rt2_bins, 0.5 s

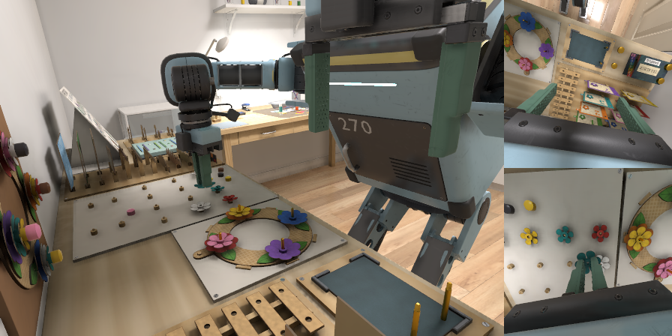R 470 -169 60, -1 0 -100, -11 99 0, 13. L 489 263 239, 0 0 -100, 0 100 0, 110. Base. Camera 713 424 298, -50 -80 -33, -83 55 -7

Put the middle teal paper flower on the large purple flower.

0 123 222 128 127 128 153 231 128 128 128 128 128 128 0 128 128 128
